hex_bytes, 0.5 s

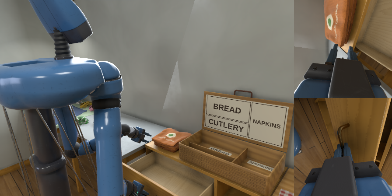R -70 850 1003, 51 70 50, 50 -71 49, 10. L -40 649 1307, 61 57 54, -43 82 -38, 35. Base. Camera 1547, -2 27 96, 100 7 0

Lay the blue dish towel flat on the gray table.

800800800800800800AF1800800800800800800A14800800800
